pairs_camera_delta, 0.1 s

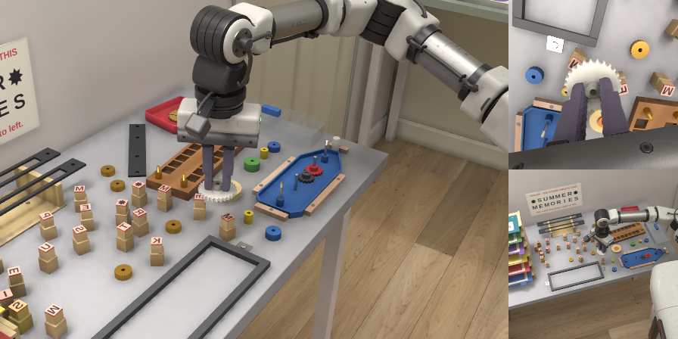R -54 17 927, -6 85 53, -100 -8 3, 15. Camera 602, 5 -85 -53

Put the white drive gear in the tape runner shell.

position x=+43 y=-19 z=+34 rotation rx=-0.5 ry=+8.5 rz=+5.3 grip=-5
